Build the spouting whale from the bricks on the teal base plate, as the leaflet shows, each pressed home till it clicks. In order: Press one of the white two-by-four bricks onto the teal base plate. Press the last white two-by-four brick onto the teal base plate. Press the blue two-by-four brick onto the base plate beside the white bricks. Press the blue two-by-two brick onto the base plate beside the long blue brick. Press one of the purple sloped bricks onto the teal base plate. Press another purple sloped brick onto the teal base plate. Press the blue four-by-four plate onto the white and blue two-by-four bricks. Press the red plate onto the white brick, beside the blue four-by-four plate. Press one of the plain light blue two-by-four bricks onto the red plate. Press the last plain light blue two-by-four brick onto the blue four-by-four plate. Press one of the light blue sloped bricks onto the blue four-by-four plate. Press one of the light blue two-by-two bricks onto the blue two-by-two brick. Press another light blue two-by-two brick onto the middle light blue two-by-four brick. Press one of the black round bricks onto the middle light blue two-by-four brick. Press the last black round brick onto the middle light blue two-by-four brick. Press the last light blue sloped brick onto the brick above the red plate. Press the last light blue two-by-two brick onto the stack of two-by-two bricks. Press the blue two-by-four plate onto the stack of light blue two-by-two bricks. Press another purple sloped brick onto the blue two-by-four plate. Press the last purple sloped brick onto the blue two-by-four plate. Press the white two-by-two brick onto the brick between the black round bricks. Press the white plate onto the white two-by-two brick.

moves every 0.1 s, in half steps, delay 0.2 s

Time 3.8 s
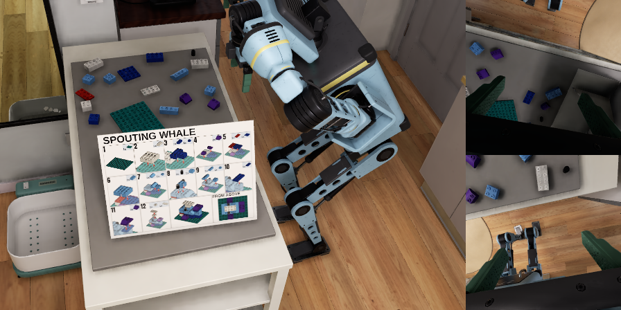C547 R514759654499600500472500596110e550714722 L520749558499600500528500404110e562724501

hold
R500496500 L500496500e493504500
R502484501e508480498 L502484501e481508500
R502468501e514464497 L502468501e477502502
R500456500e513456494 L502456501499500502500e482488505
R500450500499500502500e510454495 L502450501e493472507
R502448501e512452496 L502446501e502458508
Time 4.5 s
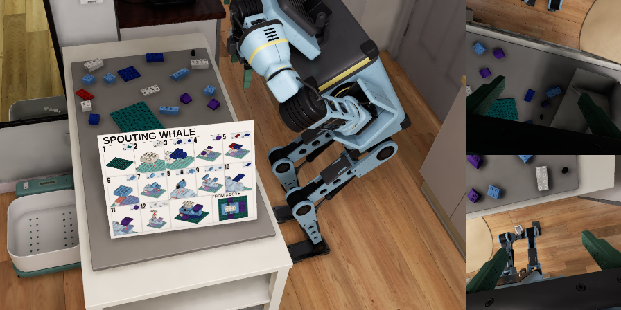C547 R514754654499600500473500596110e552710721 L520744558499600500528500404110e559725502

R502454501e509452497 L500452500e506456506
R501456498e506452494 L500454500e507456504
R499460497e505454496 L500458500e507458504
R500460500e505454496 L500458500e508458503
R499458502e507454497 L500458500e506458502
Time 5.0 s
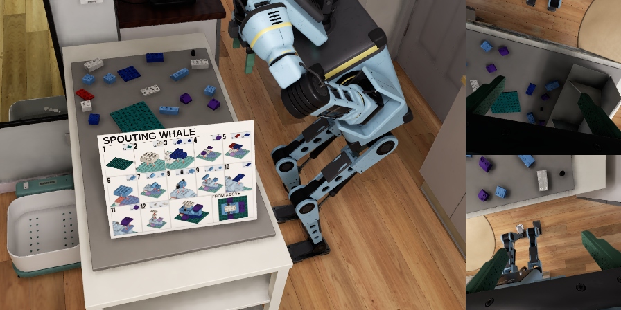C547 R515740654498600500473500596110e555695720 L520729559498600500528500404110e559712504

R500456500e508452495 L500458500e505458503
R500464500e505454496 L498464499e505462503
R498474499501500498500e502456497 L497476498e506466499
R496490500e497470498 L496490500501500498500e502480497
L496502500
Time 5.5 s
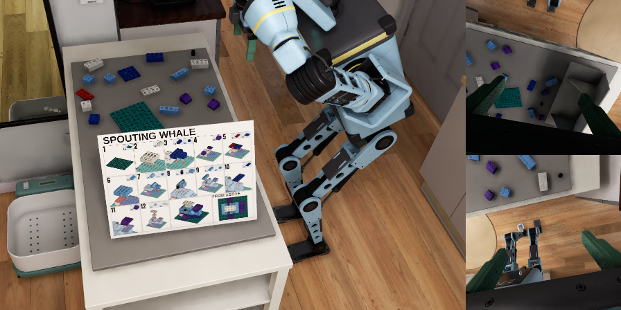C547 R515730654499600500473500596110e557682719 L520719558499600499528500404110e561701504

hold
hold
hold
L498498477500520500500e512498489
L489500450500542500500e522500476
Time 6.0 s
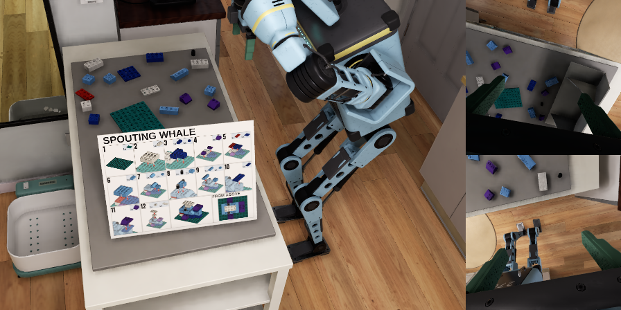C547 R514730654499600500473500596110e556681719 L520719558499600500528500404110e560701504

L485500424502550501500e532500466
L483500413500548500500e534500465
L481500404500548500500e535498468
L477500402500550500500e533500471
L479500403499550502500e530500476
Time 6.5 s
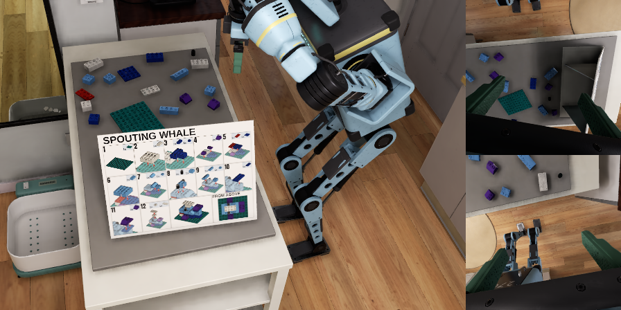C547 R514730654499600500473500596110e556681719 L516720541500600500491500400110e566701498

L480500402499550502500e527500480
L480502402500550500500e519500486
L477500402499550502500e515498491
L477502402499550502500e508498495
L479500403499550502500e500496500
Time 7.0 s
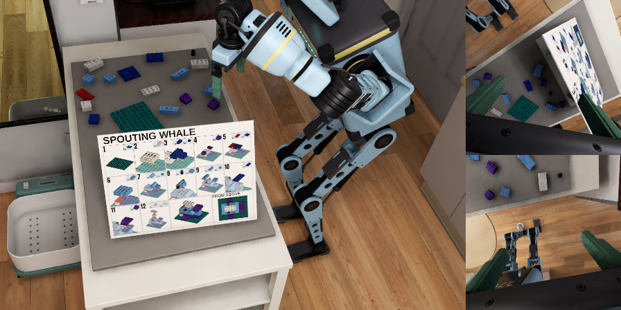C547 R514730654499600500473500596110e556681719 L510720515500600501447501415110e574701491

L479500403499550502500e495498504
L479502403497550501500e486500510
L479508408497550501500e478504512
L482514421497550501500e475508513
L485522443499550502500e481514504
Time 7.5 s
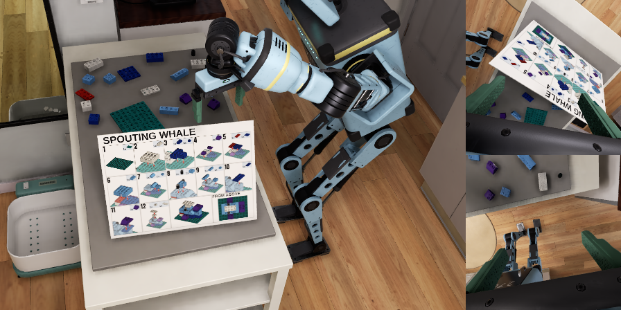C547 R514730654499600500473500596110e556681719 L504721488500600501415501448110e573701492

L489528465500546500500e489516498
L495516482500530500500
hold
L499500502
hold
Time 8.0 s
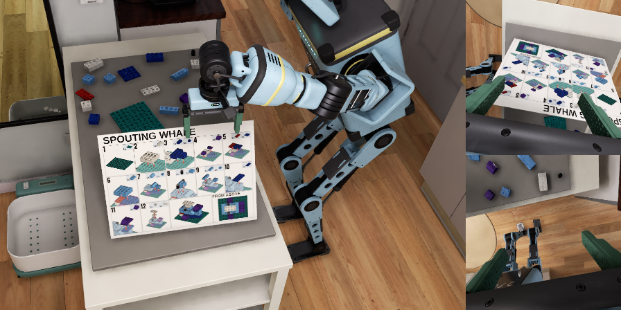C547 R514730654499600500473500596110e556681719 L502726477500600501402501481110e569704493

R498504499500500500460
R487522499500502500460e475518505
R475546498500504500460e460526507
R463568498500504500460e458522502
R454584497500504500471
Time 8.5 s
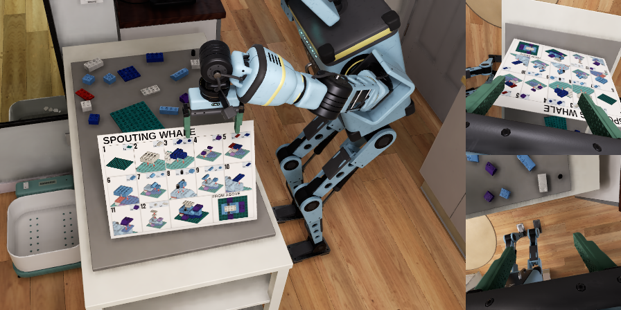C547 R511735654499600500474500597073e552684720 L502726477500600501402500481110e569704493

R450590496
R448592495500504500500
R450592496500504500500
R452592497500504500500
R457594496
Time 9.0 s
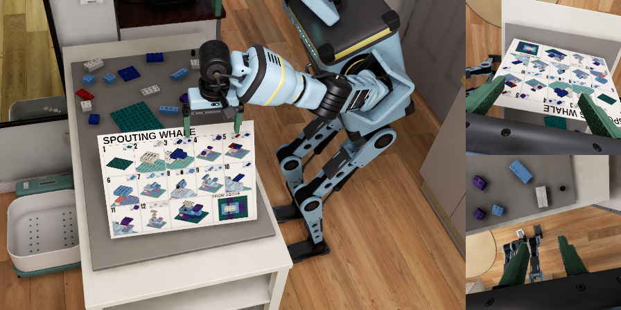C547 R499756653500600500477500597044e542688718 L502726477500600501402500481110e569704493

R463596498499504502500e447544490
R471600498499504502500e448550495
R477600499500504500500e452542486
R484594499502504501500e460534481
R493588500500504500500e464544493
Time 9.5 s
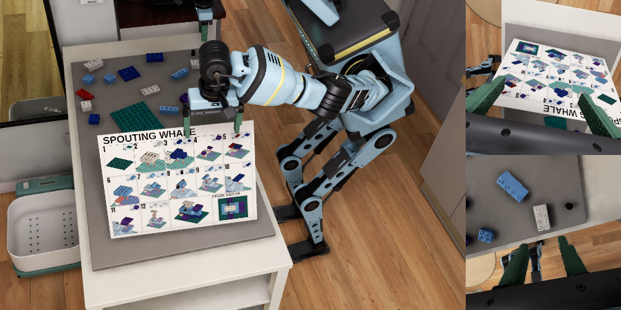C547 R489783653500600500480500598044e528697714 L502726477500600501402500481110e569704493

R498572499499504502500e471544500
R500552500499504502500
R502528501
R500508500
hold
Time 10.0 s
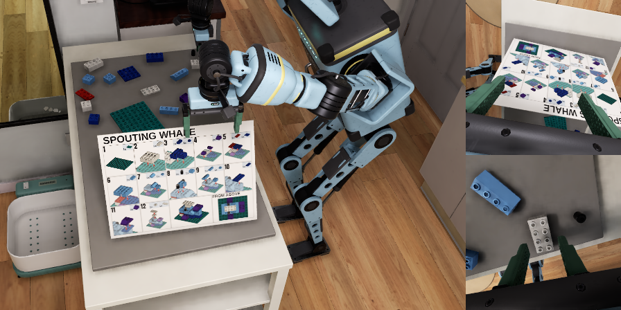C547 R488802652500600500483500599044e519707711 L502726477500600501402500481110e569704493

hold
R498518496
R497534493
R498542496e482530495
R500538500e485536505
R501524503e492522505
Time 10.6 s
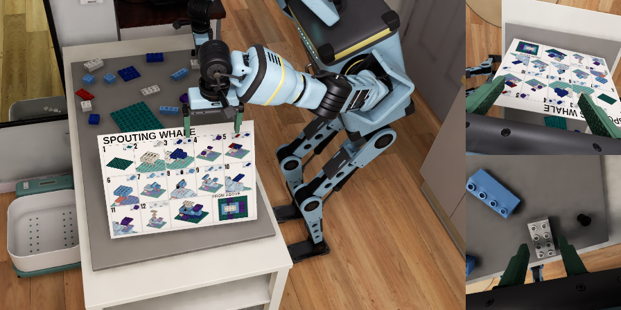C547 R487806652500600500483500599044e516709709 L502726477500600501402500481110e569704493

Re497508501
hold
R501500498500500500460
R500500500500500500460
R500500500500500500460
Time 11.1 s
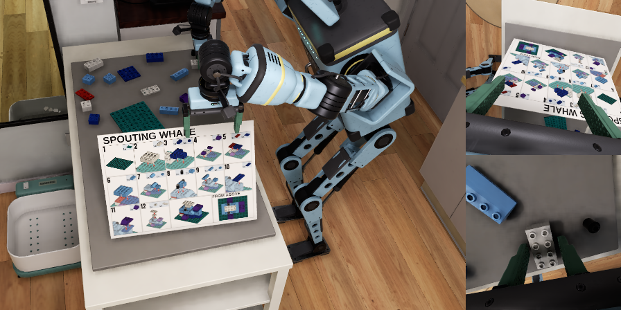C547 R487811652500600500483500599044e514714710 L502725477500600501402500481110e569704493

R500500500500500500469
hold
hold
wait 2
R500474500
R493448500
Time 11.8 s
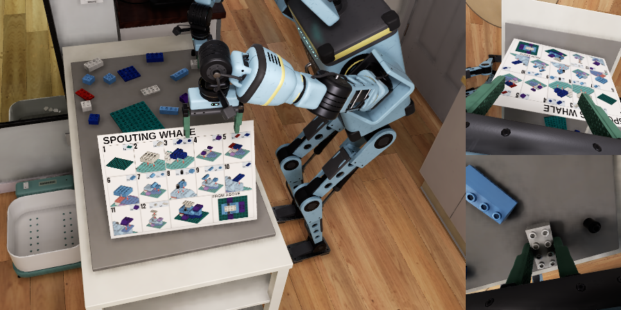C547 R487811651500600500483500599030e514714710 L502726477500600501402500481110e569704493

R464442501500508500500
R432454502500516500500
R415476502501518498500
R412494503501518498500
R428504501500518500500
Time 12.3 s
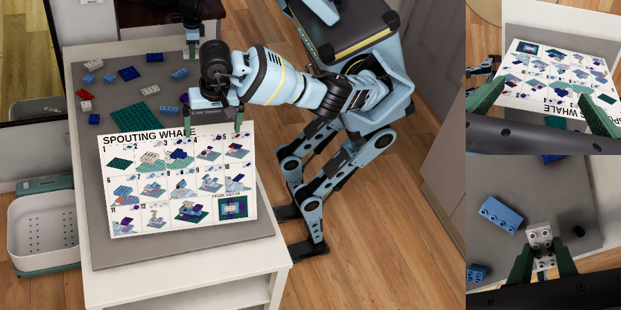C547 R475800652501600500492500600030e515711708 L502725477500600501402500481110e569704493

R447504501501518503500e482522484
R471502500e491518496
R490502501
hold
hold
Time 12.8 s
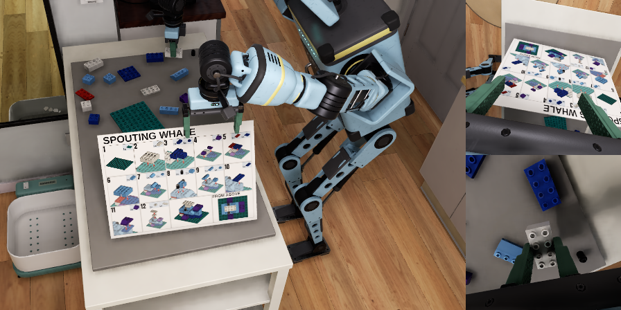C547 R463800652500600500504500600030e511715704 L502726477500600501402500481110e569704493

B501499503
B503497512
B505495526
B508493539
B511490551
B514488560
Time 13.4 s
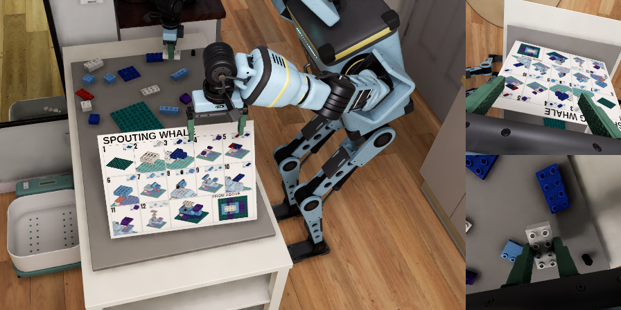C547 R460800648500600500500500600030e506715701 L505725474500600501403500478110e572704492

B515487567
B516486572
B517485574
B517486574
B516486572
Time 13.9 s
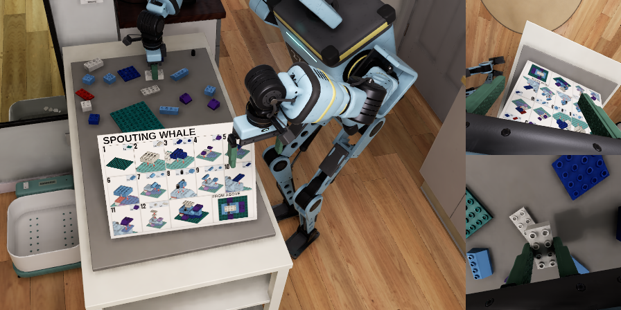C547 R446800611500600500474500597030e474715671 L535726455500600501412500453110e597704489

B514487566
B513489560
B511491550
B508492538
B505495524
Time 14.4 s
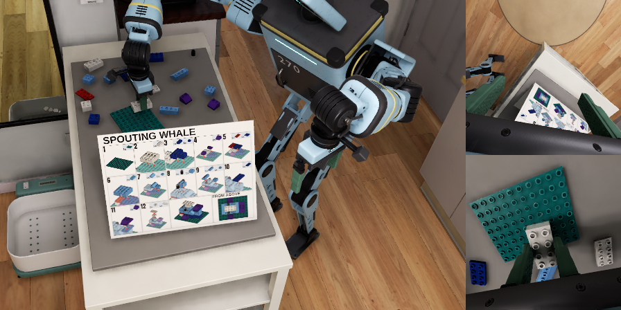C547 R442800576500600500453500588030e457715645 L564725444500600501425500434110e615704492

L501498503498500499500 B503498511
hold
hold
hold
hold
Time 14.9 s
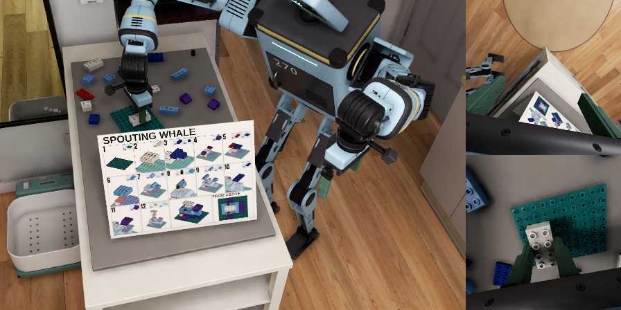C547 R443800564500600500446500584030e452715634 L575726442500600500430500428110e621704494

R505512496
R510526492e495520490
R513532491500498500500e491530492
R510528492e493526493
R505520496e497512493
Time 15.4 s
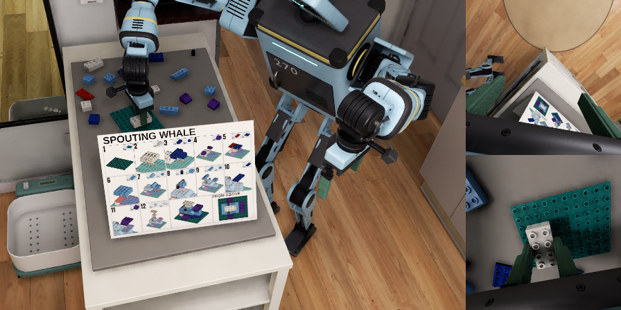C547 R444804563500600500445500584030e451718633 L575726442500600500430500428110e621704494

R503514499
R503508499
R502508501
R499506502
R496504502
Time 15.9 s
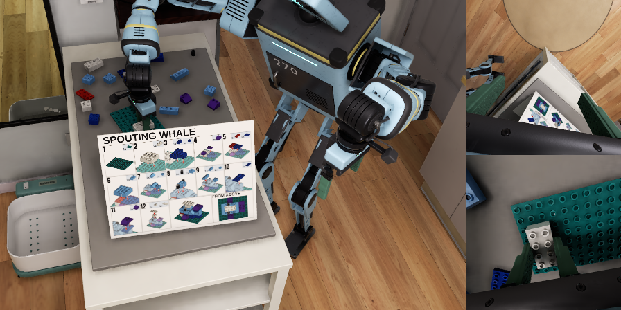C547 R446808562500600500445500583030e451720632 L575725442500600500430500428110e621704494

R496502500
R497502498
R499502497
R504506498
R503516499
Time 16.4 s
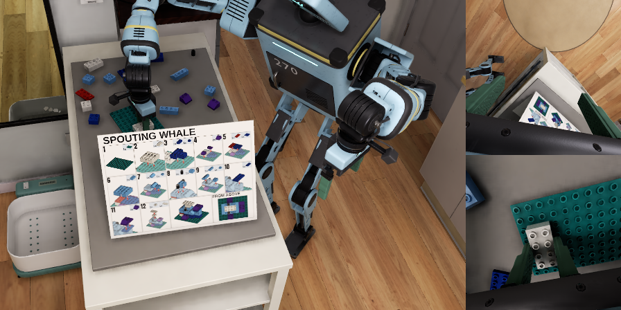C547 R445809562500600500445500583030e451721631 L575725442500600500430500428110e621704494

R502528501
R501530503
hold
hold
hold
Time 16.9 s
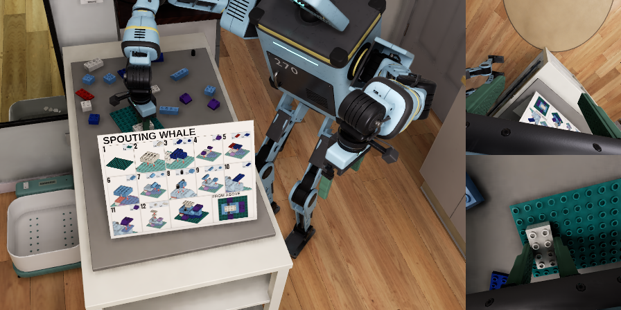C547 R445810562499600499445500583030e451721631 L575725443500600500430500428110e621704494

R502514501
R502504501501500498510
R502502501
R500500500
R500496500
hold
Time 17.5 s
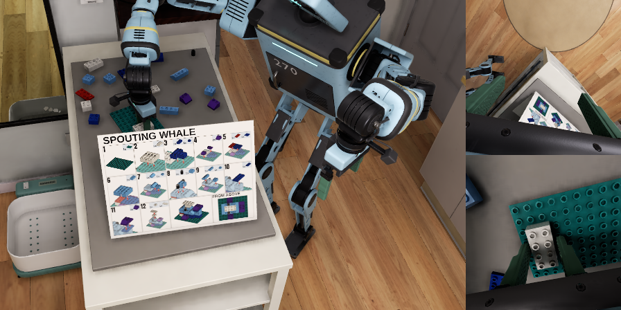C547 R445810562500600500445500583040e451721631 L575726442500600500430500428110e621704494

hold
hold
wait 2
R498474503500494500500
R491450513500486500535
R474446540500472500500
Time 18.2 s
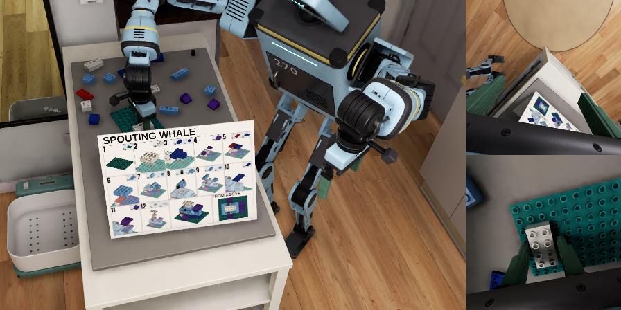C547 R445810562500600500445500583040e451721631 L575725442500600500430500428110e621704494

R456460569501458498500
R443478585501452498500
R440492590500452500500
R440500592500450500500
R441502591501450498500
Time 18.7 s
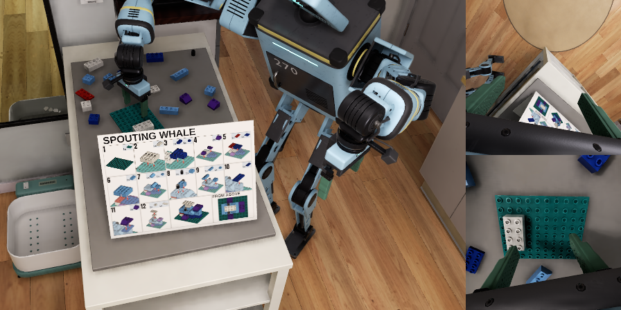C547 R437798575500600500423500564075e450719647 L575725442500600500430500428110e621704494

R440502590501450498500
R438502593500450500500
R439502591500450500500
R440502592502450501500
R440502592502450501500
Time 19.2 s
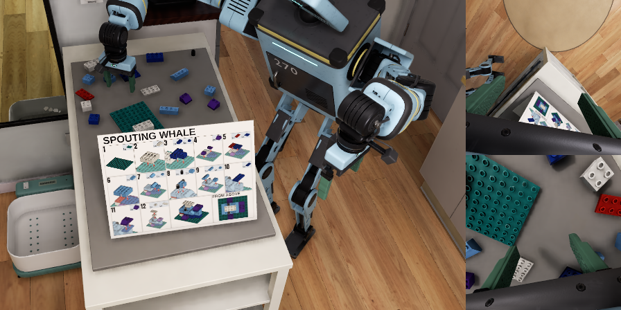C547 R421798600500600499403501523075e451727669 L575725442500600500430500428110e621704494

R441502591500450500500
R440502590500450500500
R440504590501450498500
R442506586501450498500
R448512576500450500500
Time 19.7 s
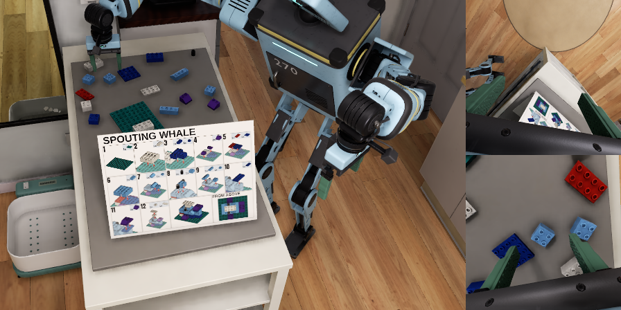C547 R404799625500600499403500477075e455735683 L575725442500600500430500428110e621704494

R462520559501450503500
R475526539501454503500
R488518518500470500500
hold
hold
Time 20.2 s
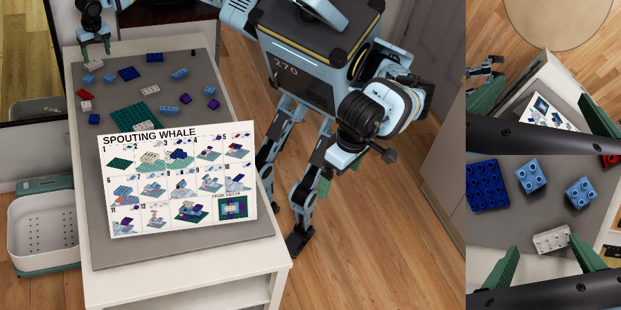C547 R392804644500600500425500434075e457738686 L575725442500600500430500428110e621704494

hold
hold
hold
R485512490500496500500e490494482
R474524485502492501500e482490462
R482522488
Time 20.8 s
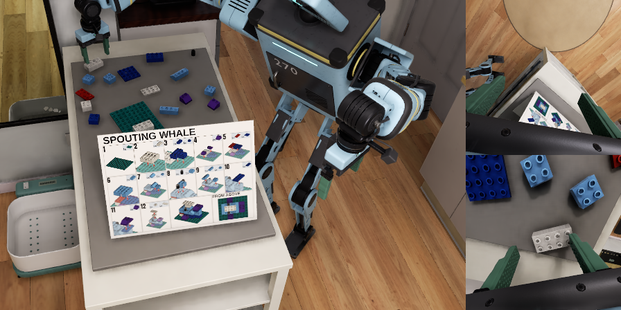C547 R392804643500600500426500432075e456738684 L575725442500600500430500428110e621704494

R493514496500498500500
R499518502
R502524501
R500518500
hold
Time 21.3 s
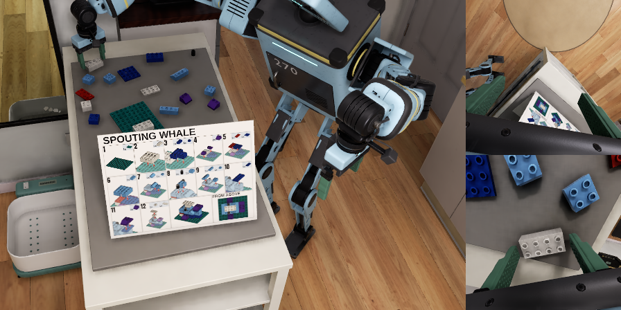C547 R389809641500600500429500430075e454737680 L575725442500600500430500428110e621704494

hold
R500500500500500500460
R500500500500500500460
R500500500500500500460
R500500500500500500490
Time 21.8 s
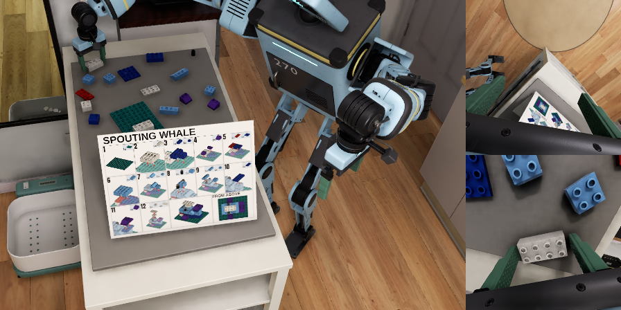C547 R389811641500600500429500430069e453737679 L575725442500600500430500428110e621704494

R500500500500500500490
R500500500500500500490
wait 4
R501472498
R504446493
R520436470500504500500
R539444444500506500500
